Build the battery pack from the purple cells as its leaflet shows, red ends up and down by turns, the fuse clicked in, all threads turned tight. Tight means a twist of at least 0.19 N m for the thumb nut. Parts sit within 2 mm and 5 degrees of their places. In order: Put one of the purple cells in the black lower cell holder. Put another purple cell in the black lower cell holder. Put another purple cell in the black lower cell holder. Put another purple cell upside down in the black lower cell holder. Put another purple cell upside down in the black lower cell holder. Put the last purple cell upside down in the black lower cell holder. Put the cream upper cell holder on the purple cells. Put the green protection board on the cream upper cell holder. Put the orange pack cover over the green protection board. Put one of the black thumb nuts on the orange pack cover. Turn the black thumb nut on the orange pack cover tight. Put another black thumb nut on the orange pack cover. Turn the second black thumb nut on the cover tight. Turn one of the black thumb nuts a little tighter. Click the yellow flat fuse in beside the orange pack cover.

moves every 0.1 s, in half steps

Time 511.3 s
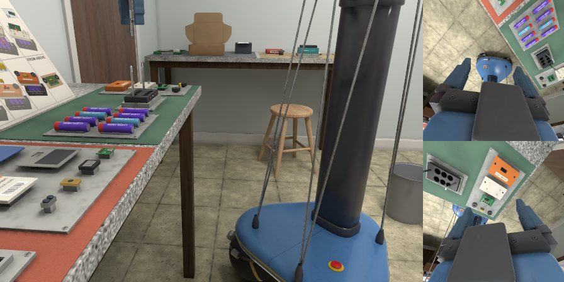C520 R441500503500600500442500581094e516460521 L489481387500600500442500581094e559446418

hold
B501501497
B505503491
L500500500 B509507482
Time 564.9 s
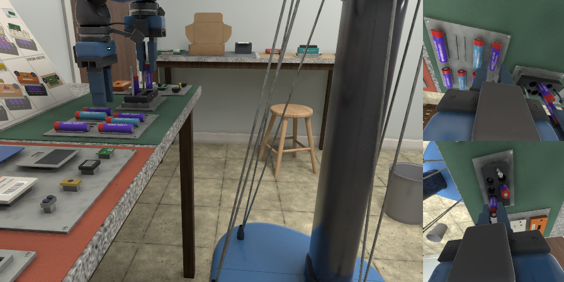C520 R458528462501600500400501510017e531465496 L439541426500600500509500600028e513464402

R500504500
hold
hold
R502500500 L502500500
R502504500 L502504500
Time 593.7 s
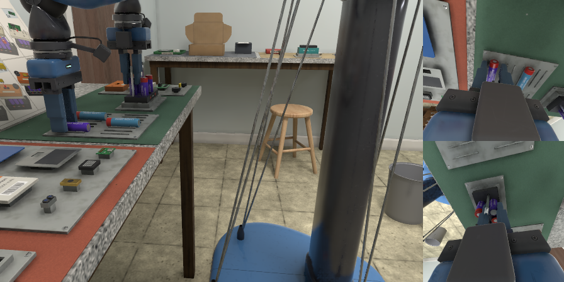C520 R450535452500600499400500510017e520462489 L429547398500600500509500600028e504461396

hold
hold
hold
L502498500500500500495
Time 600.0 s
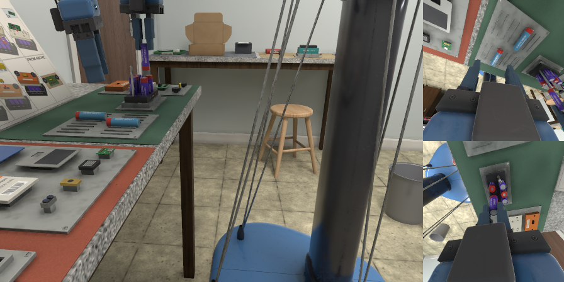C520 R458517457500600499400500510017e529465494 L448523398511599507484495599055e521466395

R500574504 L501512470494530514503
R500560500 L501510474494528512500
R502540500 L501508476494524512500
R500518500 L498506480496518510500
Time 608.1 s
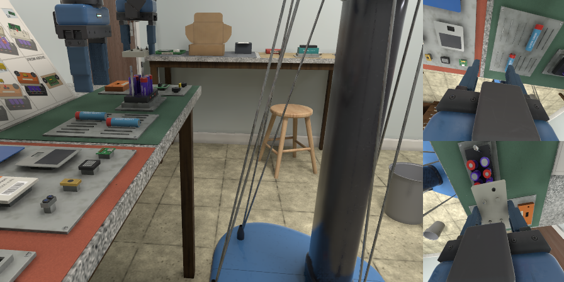C520 R452518470499600500400499509058e528464496 L448526391500600500509500600058e528466395

R518504416
R513512444
R505516474
R502510492
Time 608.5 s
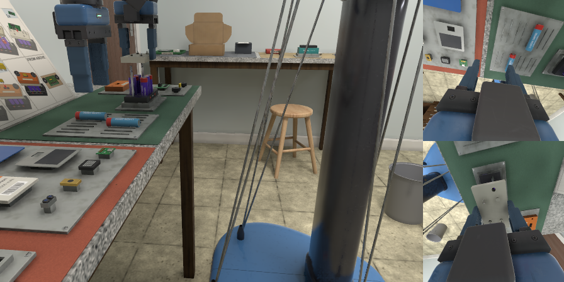C520 R454521458500600500400500509058e526464493 L448526390500600500509500600058e528466395

R500502498500500500500
R500500500
hold
hold
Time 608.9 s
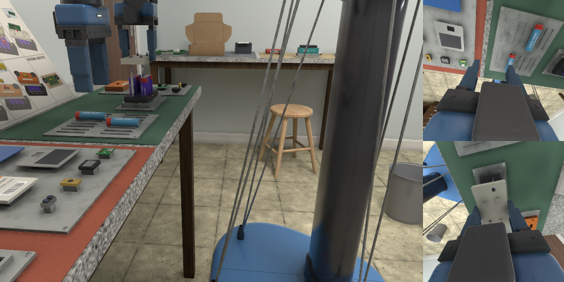C520 R454521457500600500400500509058e526464493 L448526391500600500509500600058e528466395

R500502500
R500504500
R500506500
R502508500
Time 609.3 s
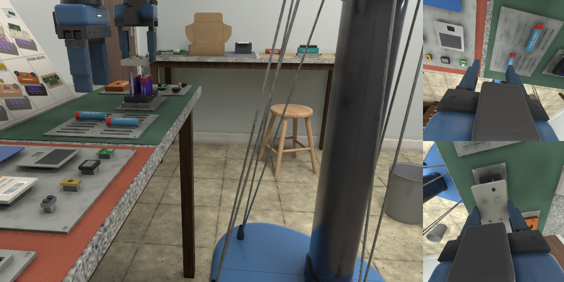C520 R454522457500600500400500509058e526464493 L448526391500600500509500600058e528466395

R502510500
R500510500
R500510500
R500510500
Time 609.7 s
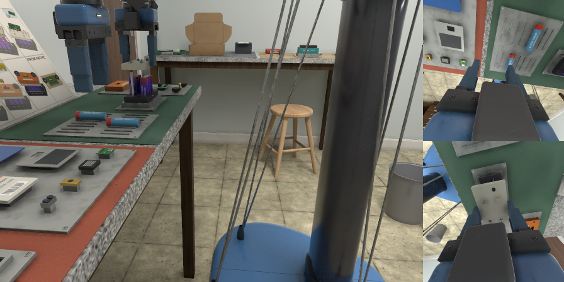C520 R454524457500600500400500509058e526464493 L448526391500600500509500600058e528466395

R500510500
R500510500
R500510500
R500510500
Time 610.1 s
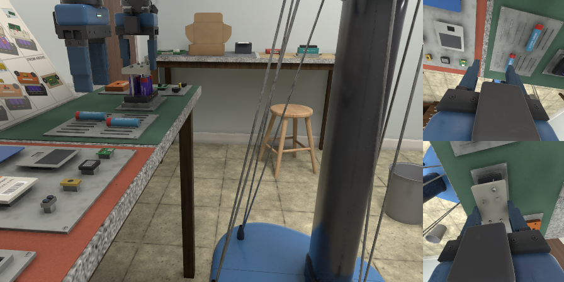C520 R454527457500600500400500509058e526464493 L448526391500600500509500600058e528466395

R500510500
R502510500
R502510500
R500510500
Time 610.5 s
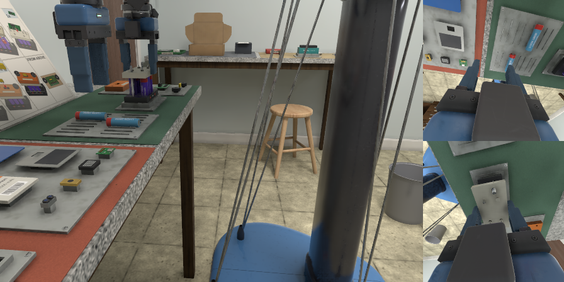C520 R454529457500600500400500509058e526464493 L448526391500600500509500600058e528466395

R500510500
R500510500
R500512500
R500508500500500500510
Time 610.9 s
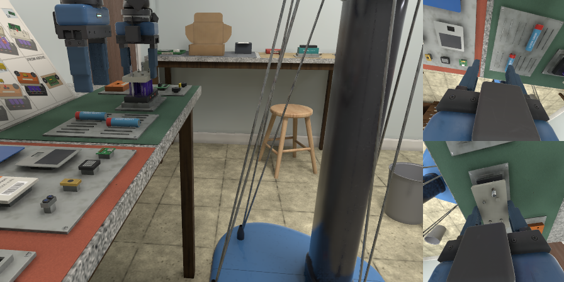C520 R454532457500600500400500509058e526464493 L448526391500600500509500600058e528466395

R502504502500500500507
R502502502
hold
hold
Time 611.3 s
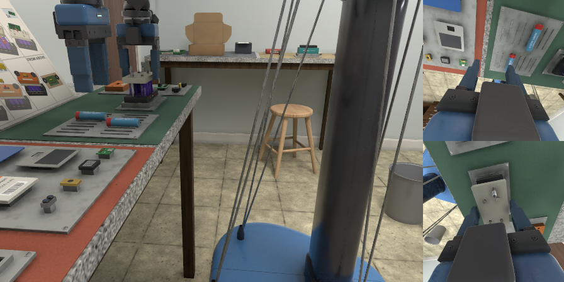C520 R454533457500600500400500509067e526464493 L448526391500600500509500600058e528466395

hold
hold
hold
R500486500
R500468500
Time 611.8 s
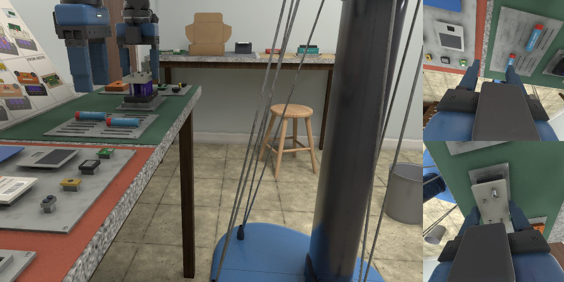C520 R454532457500600500400500509065e526464493 L448526391500600500509500600058e528466395

R500444504
R502430514
R507448546
R512478578500500498489
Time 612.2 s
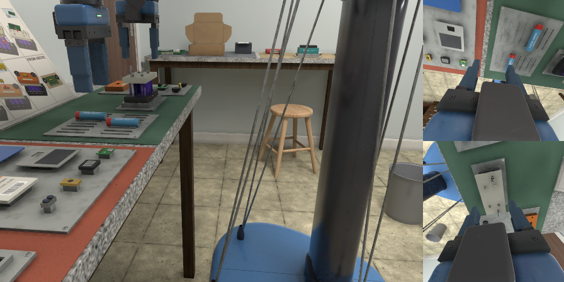C520 R455519462499600500400499509065e528464495 L448526390500600500509500600058e528466395

R514500594
R512512596500502500487
R512526592
R510536586502500500500
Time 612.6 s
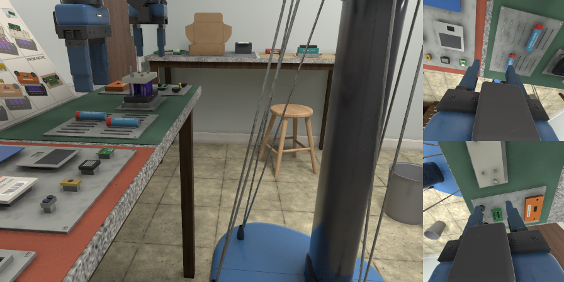C520 R457521480500600499401500510052e536466501 L448526391500600500509500600058e528466395

R510546580
R510554576
R510558572
R509556562
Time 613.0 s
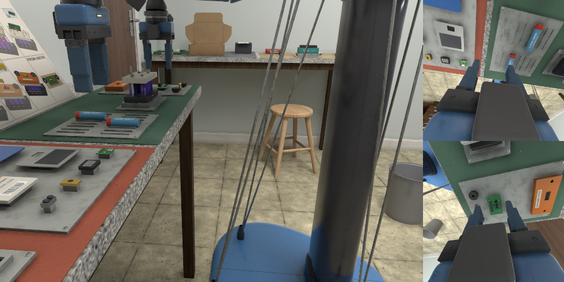C520 R460533500500600499400501510052e539466503 L448526390500600500509500600058e528466395

R505546538
R502534514
R500518502
hold
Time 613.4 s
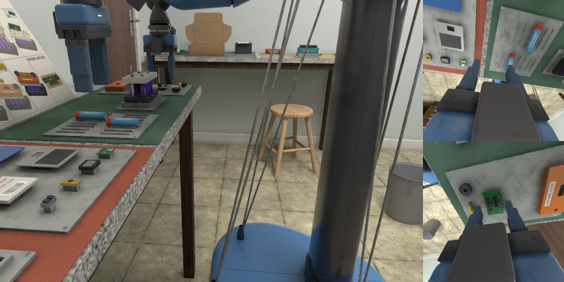C520 R461541505500600500400500510052e539466503 L448526391500600500509500600058e528466395

hold
hold
R500510498
R500522498
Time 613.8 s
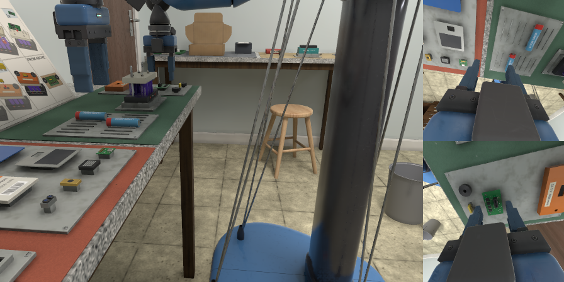C520 R461541505500600500400500510052e539466503 L448526390500600500509500600058e528466395

R500526500
R500524500
R500514500
hold
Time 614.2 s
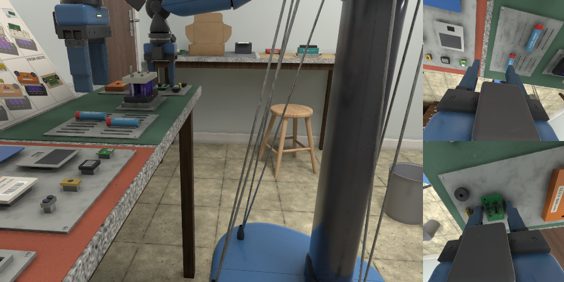C520 R461547504500600500400500510052e538466503 L448526391500600500509500600058e528466395

R500500500
R500500500500500502484
hold
hold
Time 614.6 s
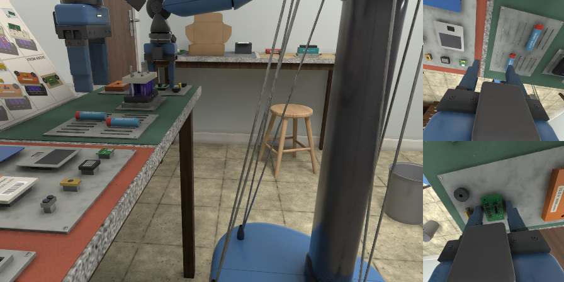C520 R461547504499600500400499510052e538466503 L448526391500600500509500600058e528466395

hold
hold
hold
R502496500
R500484500
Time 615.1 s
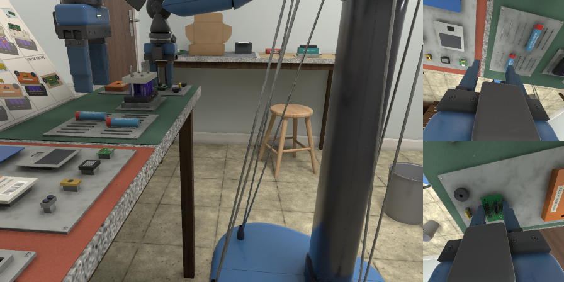C520 R461547504499600500400499510039e538466503 L448526391500600500509500600058e528466395

R500470498
R498450486
R497434472
R495432450
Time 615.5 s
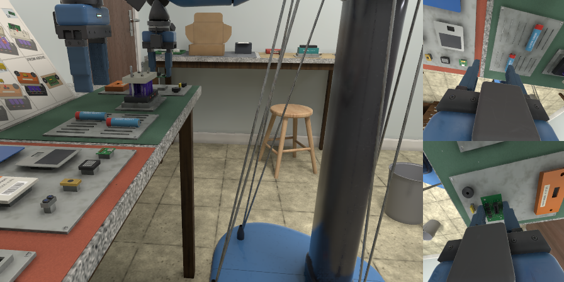C520 R460536501499600500400499510039e540466503 L448526391500600500509500600058e528466395

R491438432500500498500
R490442422
R490446418
R488460414
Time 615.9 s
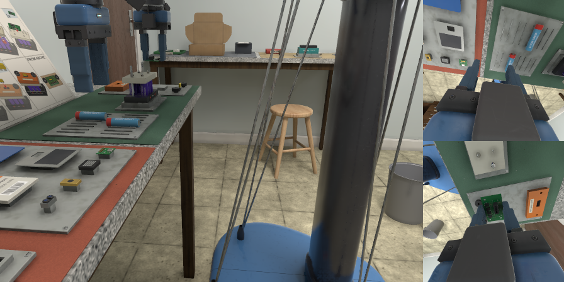C520 R458523485499600501400499510039e537466501 L448526391500600500509500600058e528466395

R488476408
R486490404
R486500406
R490514424
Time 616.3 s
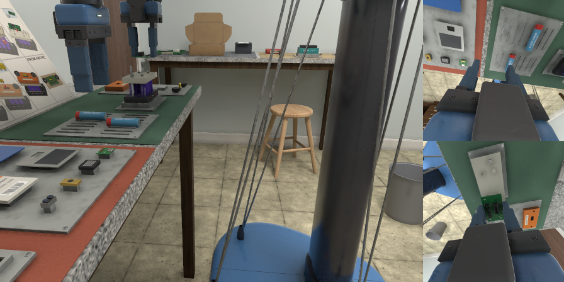C520 R455520465500600501400500510039e529465495 L448526391500600500509500600058e528466395

R493526446
R499532472
R500528492
R500518502
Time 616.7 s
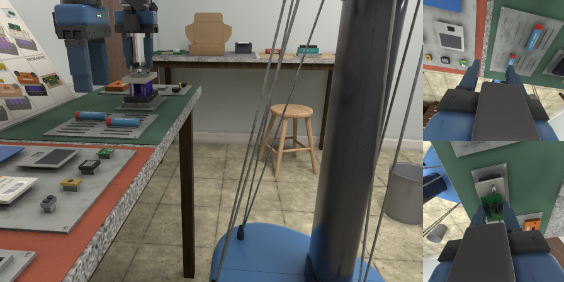C520 R454526457500600500400500510039e526464493 L448526390500600500509500600058e528466395

hold
hold
hold
hold
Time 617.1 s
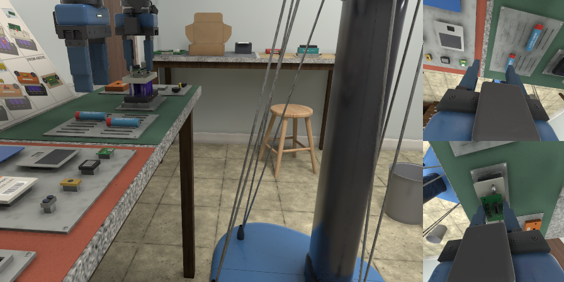C520 R454527457500600500400500510039e526464493 L448526391500600500509500600058e528466395

R500500500500498500500
R500504500
R500508500
R502510500
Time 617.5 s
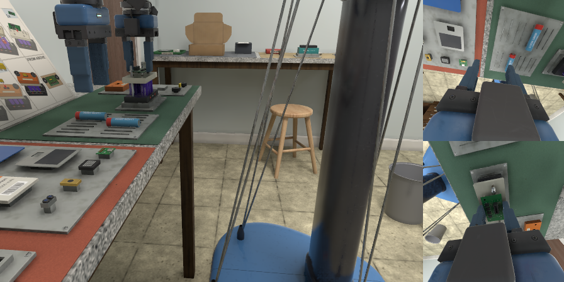C520 R454528457500600500400500509039e526464493 L448526391500600500509500600058e528466395

R502510500500500500510
R500506500500500500508
hold
R500500500
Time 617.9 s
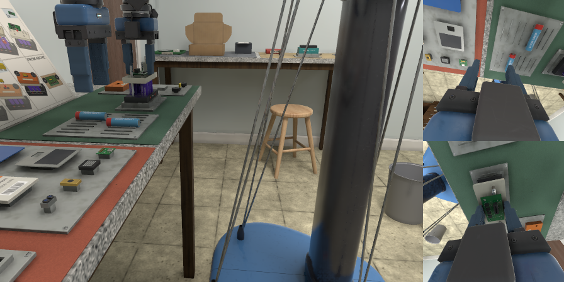C520 R454529457500600500400500509049e526464493 L448526391500600500509500600058e528466395

hold
hold
hold
hold
R500484500
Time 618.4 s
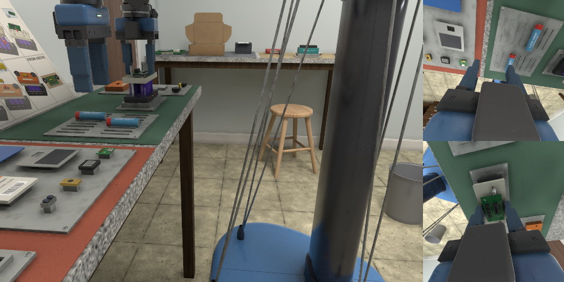C520 R454529457500600500400500509047e526464493 L448526391500600500509500600058e528466395

R498466502
R490450520
R477446542
R465466565
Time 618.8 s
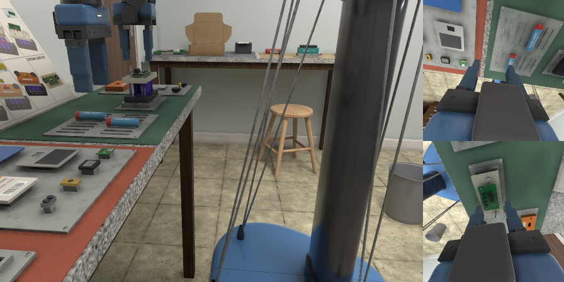C520 R452520462500600500400500509047e525464494 L448526390500600500509500600058e528466395

R454490583500500500518
R448506589
R448516589502500500521
R452528587
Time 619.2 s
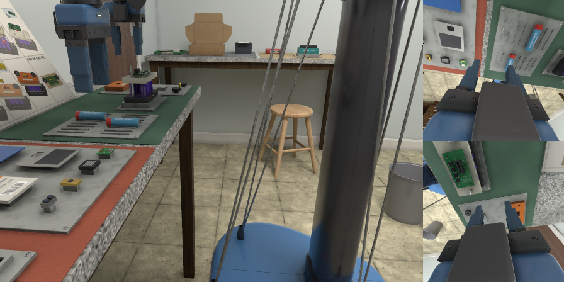C520 R441520481500600500400500509048e519462497 L448526391500600500509500600058e528466395

R454540583
R456548579
R456554575
R458558571
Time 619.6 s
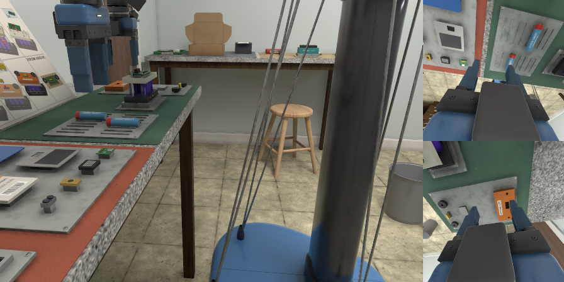C520 R433529496500600500400500509068e510459501 L448526390500600500509500600058e528466395

R463556563
R477548540
R492536516
R498520502
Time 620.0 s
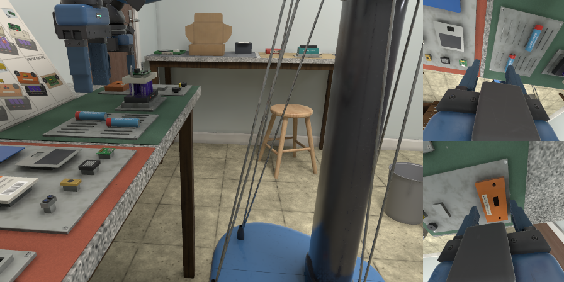C520 R426541508500600500400500509068e501455505 L448526391500600500509500600058e528466395

hold
hold
hold
R500510500498502500500
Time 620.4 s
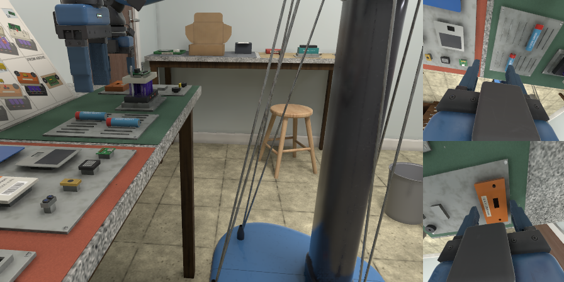C520 R426542508500600500400500509068e501454505 L448526390500600500509500600058e528466395

R500522500
R498524500
R500522500
hold
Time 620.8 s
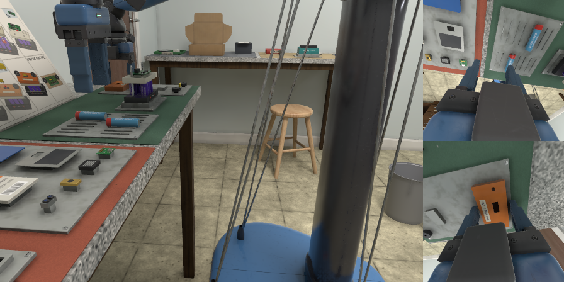C520 R426547508500600499400500510068e497452505 L448526391500600500509500600058e528466395

R500502500
hold
R502500500500500500484
hold
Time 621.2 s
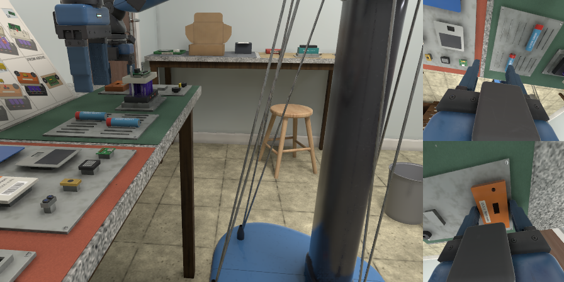C520 R426547508500600499400500510068e497452505 L448526391500600500509500600058e528466395

hold
hold
hold
hold
R500496500500500500493
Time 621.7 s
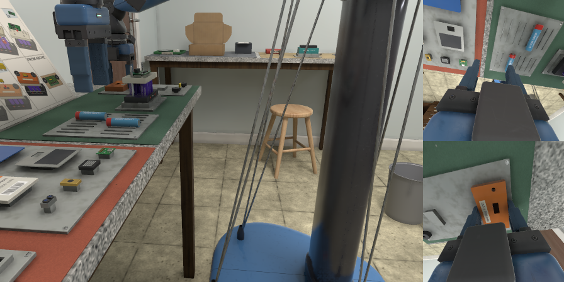C520 R426547508500600499400500510058e497452505 L448526391500600500509500600058e528466395

R500482500500500500504
R502466498
R506444486
R515428472
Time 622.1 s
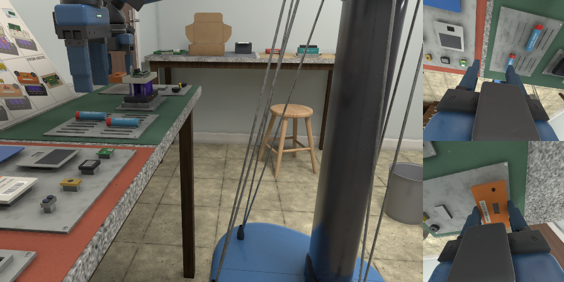C520 R427538506499600500400500510058e503455504 L448526391500600500509500600058e528466395

R527424455
R537430439
R539434431
R542440427
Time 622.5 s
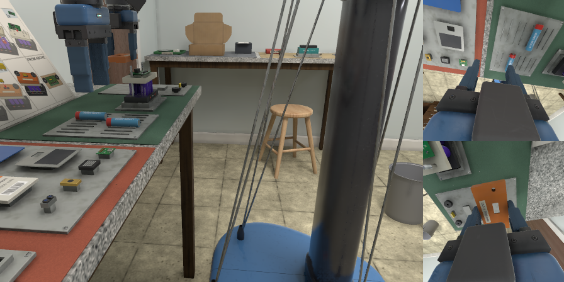C520 R435522492499600500400499510058e514461500 L448526390500600500509500600058e528466395

R546460421
R550480413
R550494409
R552500409
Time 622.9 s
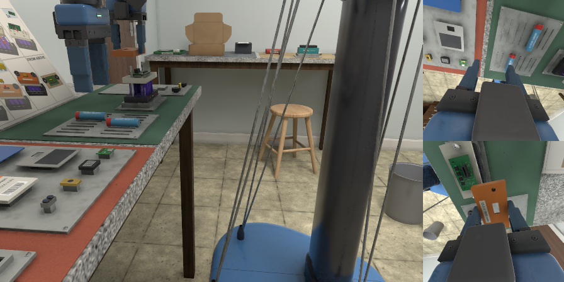C520 R444518476500600500400500510058e521463496 L448526391500600500509500600058e528466395

R552502411
R546502417
R533510443
R517518470
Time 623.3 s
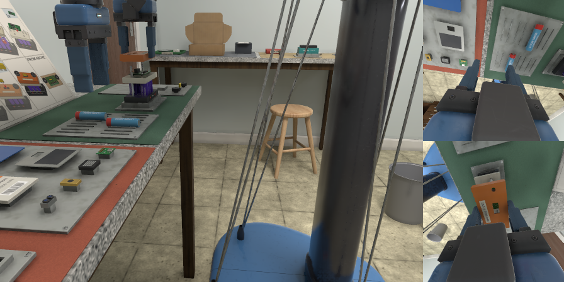C520 R454520458500600500400500510058e526464493 L448526390500600500509500600058e528466395

R506514488
hold
hold
hold
R500500500
